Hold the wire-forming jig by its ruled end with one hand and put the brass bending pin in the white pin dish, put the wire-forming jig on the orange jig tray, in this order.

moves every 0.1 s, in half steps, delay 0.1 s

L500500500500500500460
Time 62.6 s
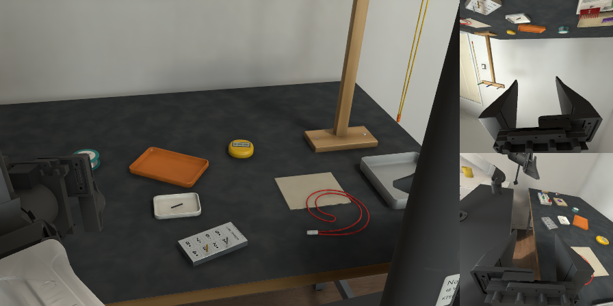C531 R567612398403524492490493599075 L452610389515523596402517511075

R497506503514494498500 L499496504499498502460
R491518508537484496500 L497492510497496503460
R480532512569464494500 L501496518492496504473
R467548519603442493500 L509506527484496500500
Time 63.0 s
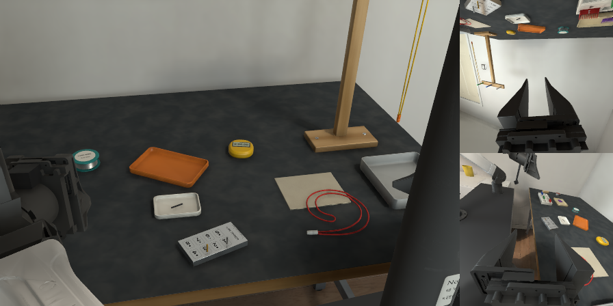C531 R566613398404525488485487598075 L453611389515525596402517511024

R458556527629426496500 L521520535474496500500
R452560531642412501500 L536536539462498500500
R447560537649406506500 L550546540453500504500
R442558543650400515500 L562550542448504510500
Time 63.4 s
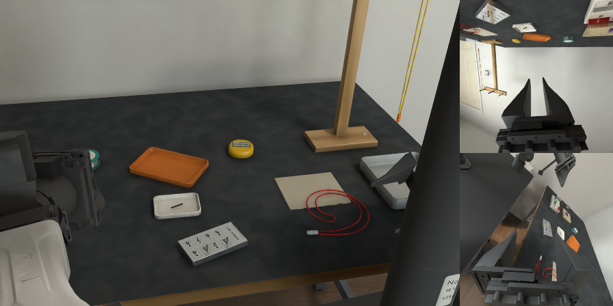C531 R559618401411537472454440565075 L460615394521538590403519514024

R437558552649396519500 L564550541451506517500
R433560561646394525500 L564550541457508522500
R425560568643392530500 L561550539464508525500
R416560576642390534500 L557548535472508526500
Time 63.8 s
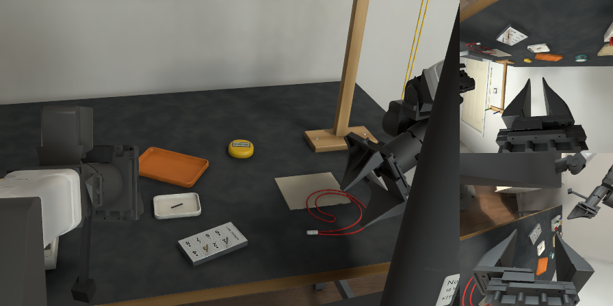C531 R549623408423550461448415492075 L472623399526558577403516520024

R404562582641388539500 L554542535480506525500
R391566585639388544500 L552532541490506522500
R382570583633390545500 L546524545495506519500
R379574580625396546500 L541520545500506516500
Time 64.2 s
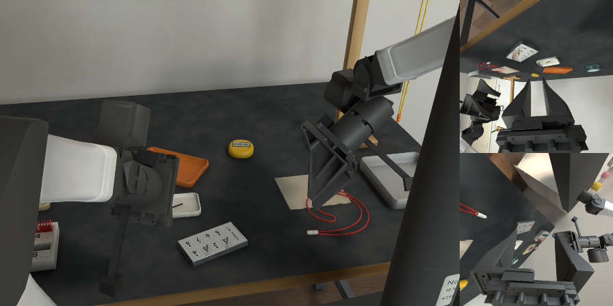C531 R534629417433561458485433427075 L481631401525570567404509526024

R381574571613406544500 L535518543503506515500
R385572564600416542500 L531518538505508517500
R395566554585428538500 L529518531505510517500
R404560543573438533500 L526516528506510515500
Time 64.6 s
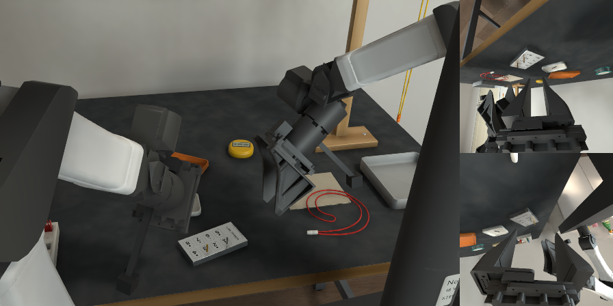C531 R519638423437566460529472408075 L486636404523574564405503530024

R417552536560448528500 L522510528
R432544527548458523500 L517504527508506509500
R448534520536470516500 L516498525508504506500
R464524512522482510500 L511494524
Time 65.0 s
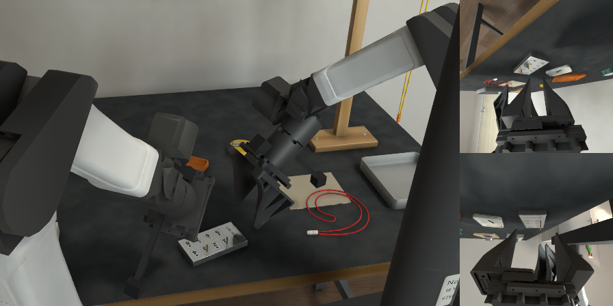C531 R511644425438568461549495413075 L488640404522575562406500533024

R477516510513490506500 L510492523
hold
hold
hold
R488512506 L508488522507502501500
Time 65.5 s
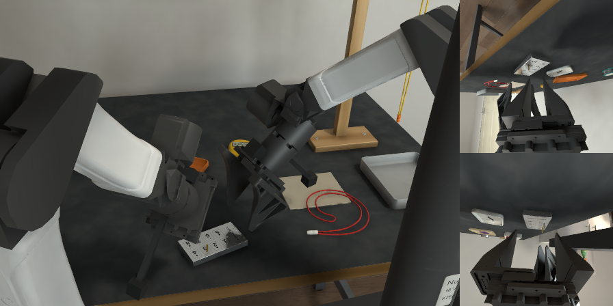C531 R509645425438568462552499414075 L489640404521575562406499534024

R479512501502496504500 L516490528507500498500
R471516497499494507500 L524494534508498493500
R465526495499492507500 L531500545508496493500
R464536494499490507500 L534506550
R474546487498490506500 L536510552
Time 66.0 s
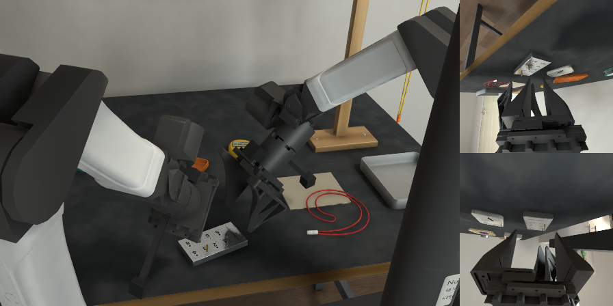C531 R508646425438568461552499415075 L490642406522575562406500533024

R487556482496490502500 L534510550509496495500
R492552481 L531508545
R495546483496494502500 L527506542508496496500
R497540482 L526502538
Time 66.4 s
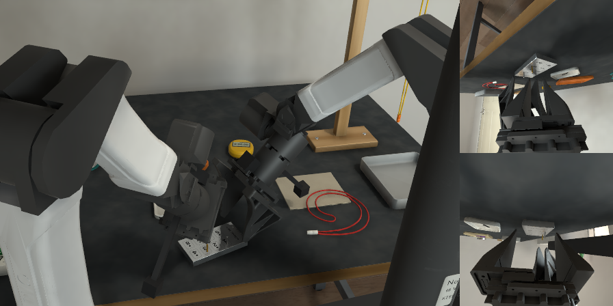C531 R507652424439568459554498416075 L493645409523575562406501533024

R498534483 L522498536
R498530483 L517494529
R498526483496496499500 L513494526507498498500
L511494522
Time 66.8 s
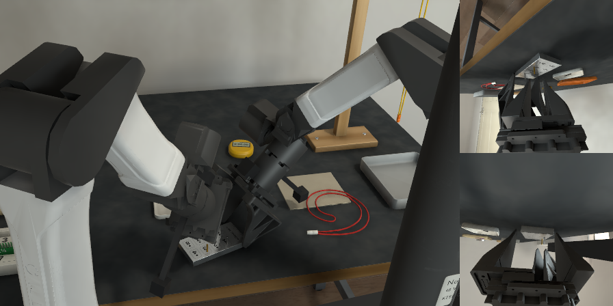C531 R507654424438567459554499416075 L495647411523575562405501533024

hold
hold
R500520484496496499472
hold
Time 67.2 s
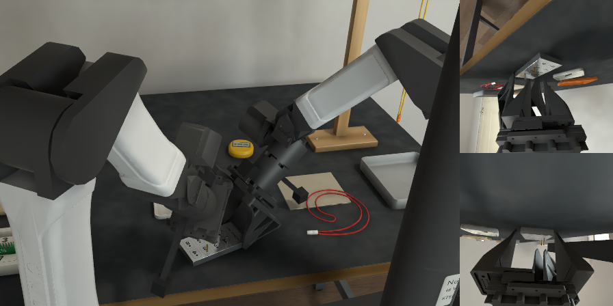C531 R506654424439568459554498416073 L495647412523575562405501533024

hold
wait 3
L508508512504500498500
L509524505501502498500
L509534502
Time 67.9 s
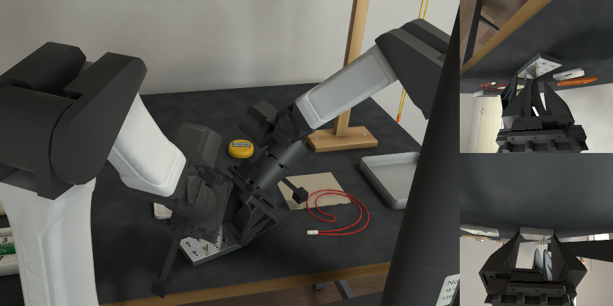C531 R506654424439567459554498416059 L495647412523575563405501533024

L507540498
L505538494
L505532491497500500500
L505526491
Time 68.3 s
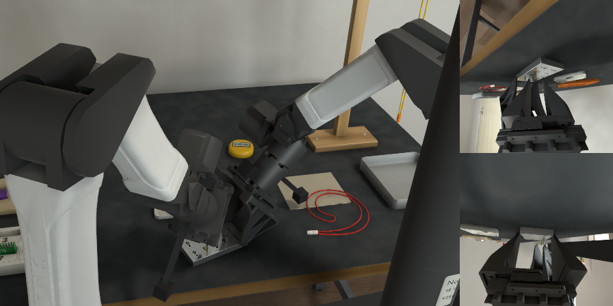C531 R506654424439567459554498416059 L496651412523575562406502533024

L506518492
hold
L503514493
L503514493497500500500
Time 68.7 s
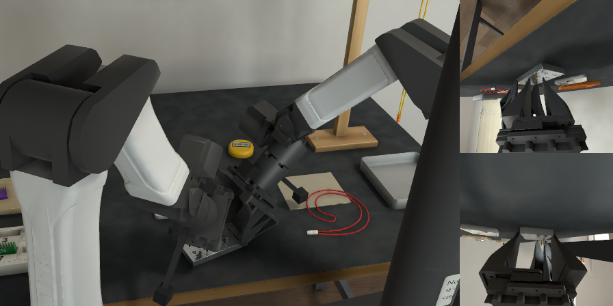C531 R506654424439567459554498416059 L496652412523575562406501533024

L502514491497500500476
hold
hold
hold
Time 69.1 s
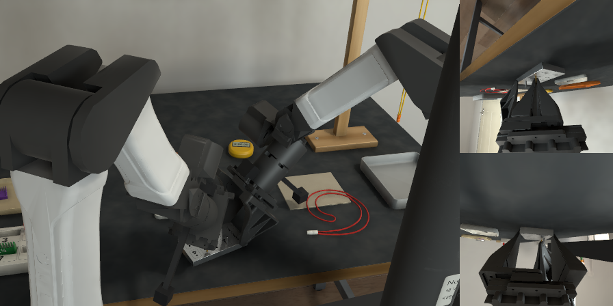C531 R506654424439567459554498416059 L496652412523575562406501533002

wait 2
L504492501500500500500
L505474507501500498500
L503464503500500500500
L501456498497502500500
L496444502493506502500
L488440511488510503500
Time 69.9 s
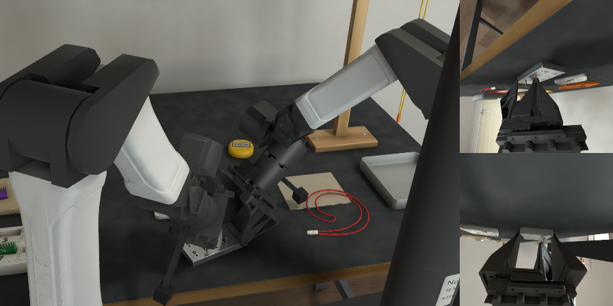C531 R506654424439567459554498416059 L496650412523575562406501533002

L477456535479514504500
L464478561471516505500
L452492582468514505500
L451514586467514507500
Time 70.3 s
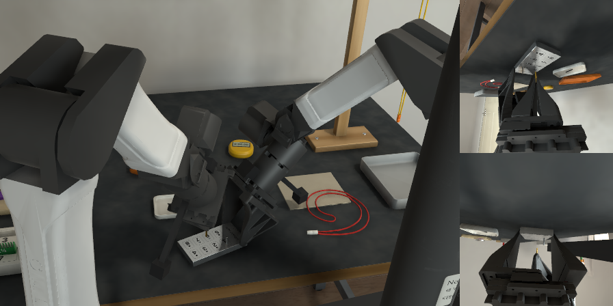C531 R506654424439567459554498416059 L494641420524577559407502536002

L454528573468514505500
L461530561473514504500
L469530555478512502500
L474532548
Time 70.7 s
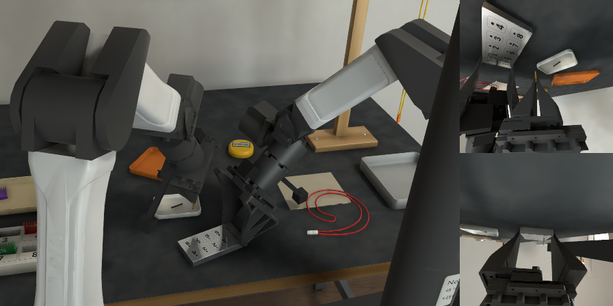C531 R506654424439567459554498416059 L487643435523583550408503538002

L481532536486508502500
L484530526
L489524517
L493516512493502499500
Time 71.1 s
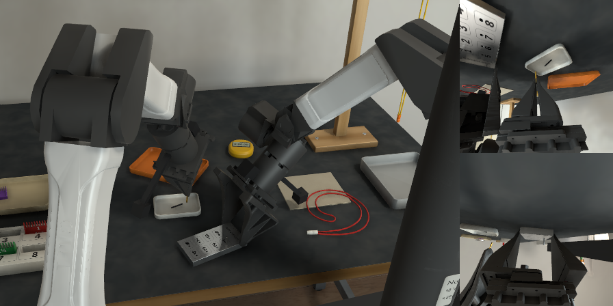C531 R506654424439567459554498416059 L485646441524585546408504540002

L492510509
hold
hold
hold
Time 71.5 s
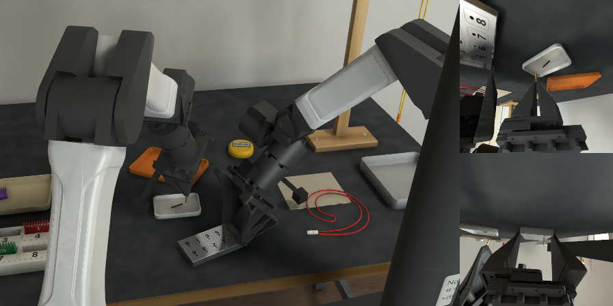C531 R506654424439567459554498416059 L484646443524586546409504540002

L493522499498500499500
L491534498
L491542498
L493550497498502499500
L493554492
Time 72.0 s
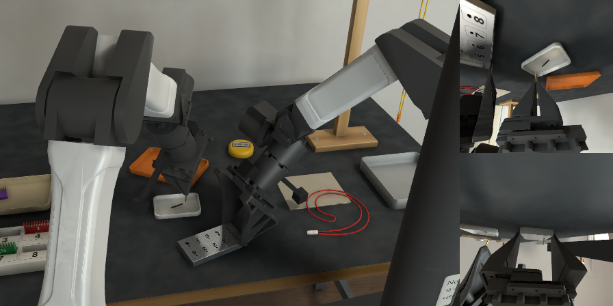C531 R506654424439567459554498416059 L484647443523585547408503540002

L495550491
L493542492496504499500
hold
L494526495
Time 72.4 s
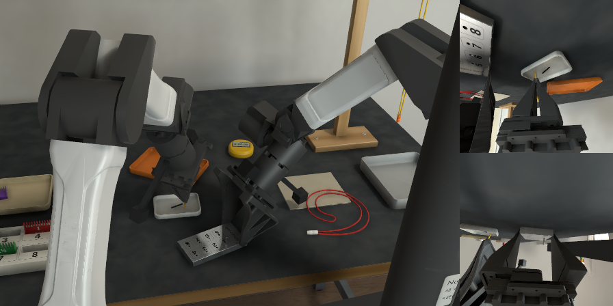C531 R506654424439567459554498416059 L484651442523586545409504540002

L494526495497502497511
hold
hold
hold
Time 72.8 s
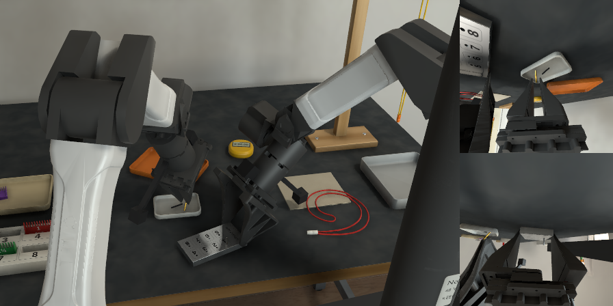C531 R506654424439567459554498416059 L483651443524586546409504541013

hold
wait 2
L499488502501502498500
L501456506504500498500
L503436503
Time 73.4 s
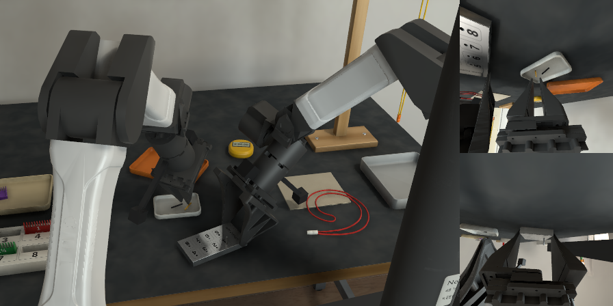C531 R506654424439567459554498416059 L483651443524586546409504541013

L501420493501502498500
L488398473498504499500
R500512487497496500500 L475384452498506499500
R494472495500498503500 L455378428500508497500
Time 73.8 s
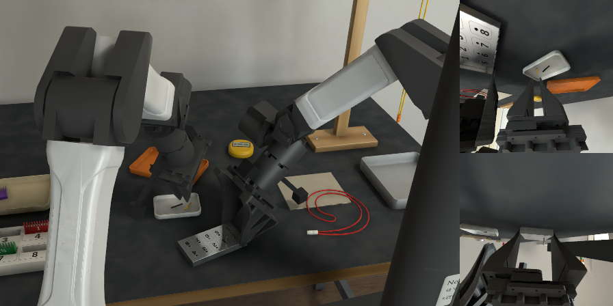C531 R506654424439567459554498416059 L483644440524587544409505541013

R489426504502500507500 L435384412501506496500
R487386520503510505500 L425404399
R482356542502524504500 L426432394494504498532
R457364579507540508500 L447458416494504498500
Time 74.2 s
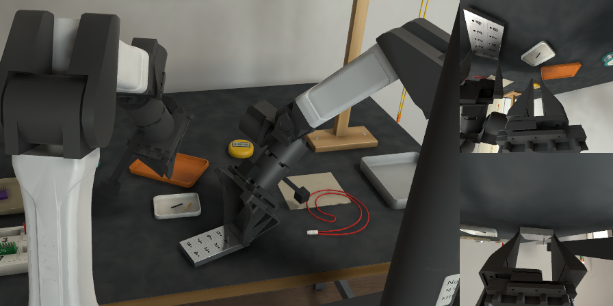C531 R508651424440568459552495415059 L473627431525584548409503541017

R435396610510552513500 L468476441494502498500
R430436626510560513500
R436470634507568511500
R438484638507570508500
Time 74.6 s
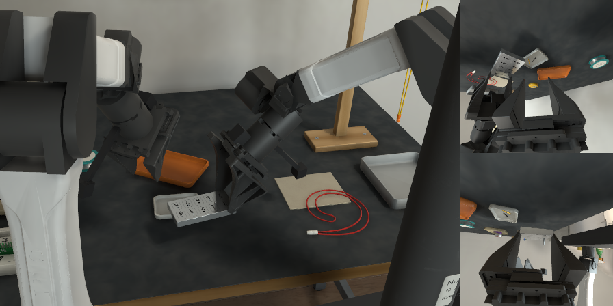C531 R501640435431568475534499406059 L469625426525585547409504541045

R437490639507572508500
R438490638507572508500
R440484636505572509500
R440480639507572511500
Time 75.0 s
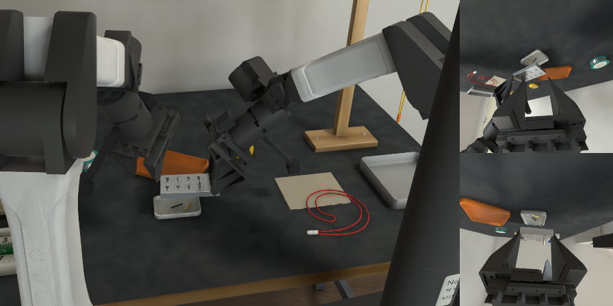C531 R495642450428569496506499400059 L469625425525585546409504541045

R441480637507570511500
R451488625507564508500
R462498608503556505500
R469506593502548504500
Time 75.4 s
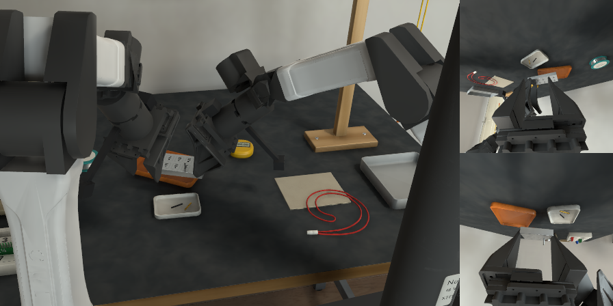C531 R488642464430569515479501402059 L469625425525585546409504541045

R471512584502538504500
R474512574502530504500
R477506564503524505500
R482494552507516508500
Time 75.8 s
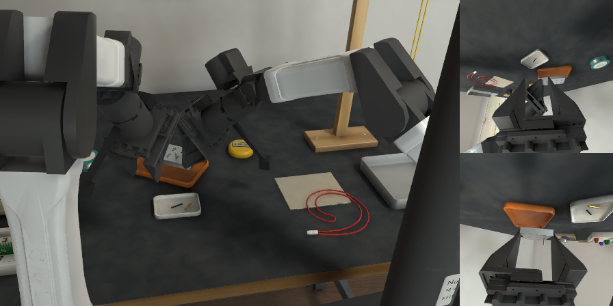C531 R484647472433570524466500406059 L469625425525585546409504541045

R485486542
hold
R492488527507506508500
hold
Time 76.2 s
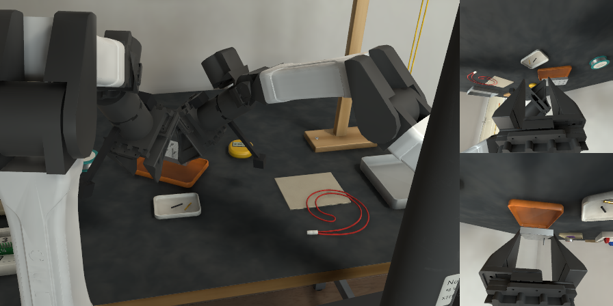C531 R483645475433569528463502407059 L469625425525585546409504541045

hold
R498512519502504504500
R495520522503502505500
R498534522503500503500
R501550521504498501500
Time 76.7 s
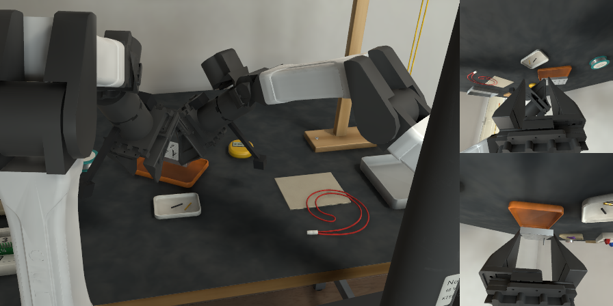C531 R482645476433569528463502407059 L469625425525585546409504541045

R502552522
R498546524
R496530527
R494522526509500508500
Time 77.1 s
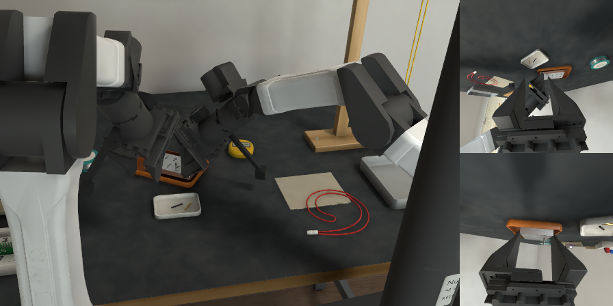C531 R484653475435571526464501407059 L469625425525585546409504541045

R498526522506500505500
R506538512502500501500
R507540511500500500500
hold
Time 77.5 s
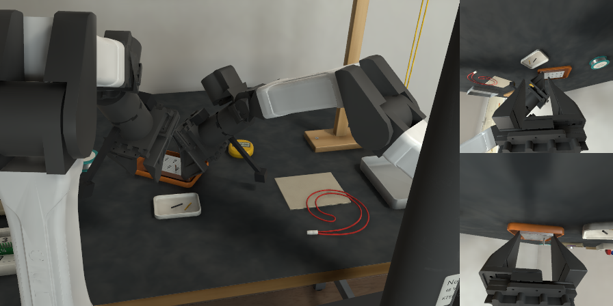C531 R483654476434570527464502407059 L469625425525585546409504541045

R509538508
hold
hold
R509536508500500497511
hold
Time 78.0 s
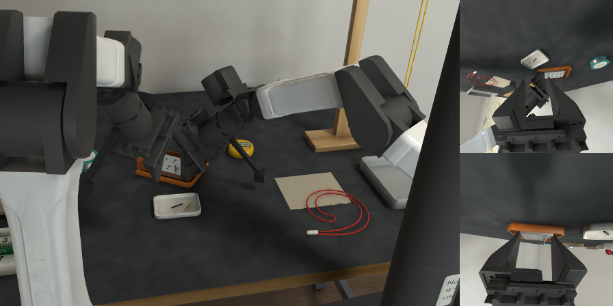C531 R483654476434570527464502407062 L469625425525585546409504541045

hold
R512538504
R511530506
R505492507500500500500
R499450507505500504500
R499424504
R503404500
R516378493503500503500
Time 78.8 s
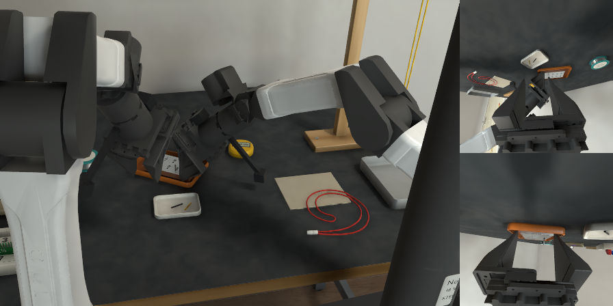C531 R484654476434570527464501407070 L469625425525585546409504541045

R531354487
R544338477509502508500
R560346461510502510500
R568378450505500507500
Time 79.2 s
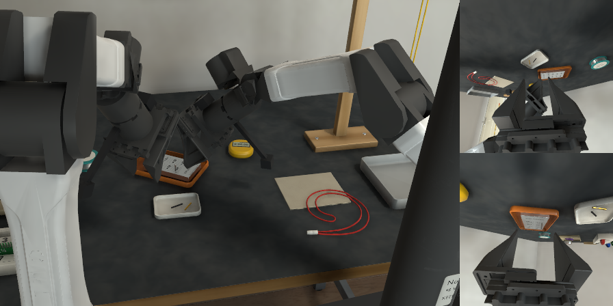C531 R488636472433569528464502407070 L469625425525585546409504541045

R563412450502498507505
R548444466501498506500
R532462479
R519468492502500504500
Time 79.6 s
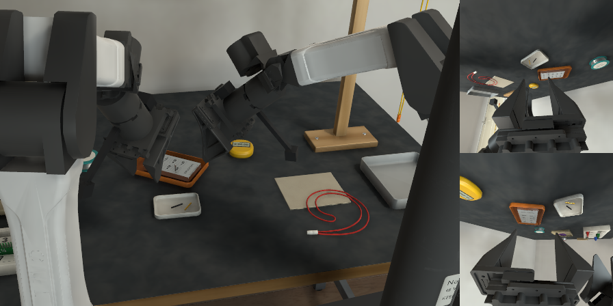C531 R496629465433569527464501407075 L469625425525585546409504541045

hold
R503466505
hold
hold
hold
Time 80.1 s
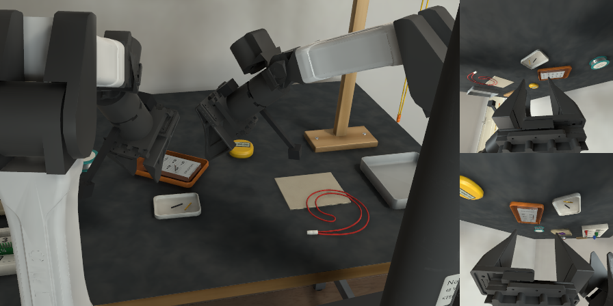C531 R498632463435572525464500407075 L469625425525585546409504541045

hold
hold
hold
hold
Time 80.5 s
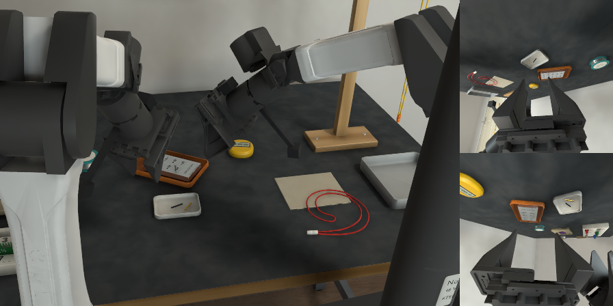C531 R498631463434571525464500407075 L469625425525585546409504541045

hold
hold
hold
hold
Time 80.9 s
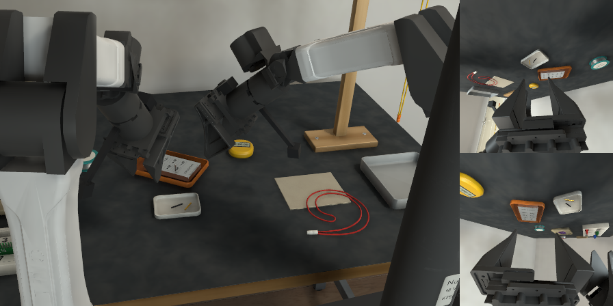C531 R498631463434571525464500407075 L469625425525585546409504541045

hold
hold
hold
hold
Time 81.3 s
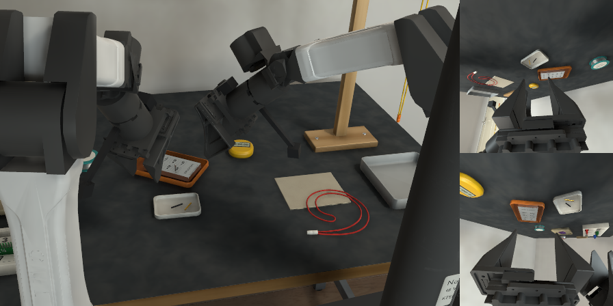C531 R498631463434571525464500407075 L469625425525585546409504541045

done
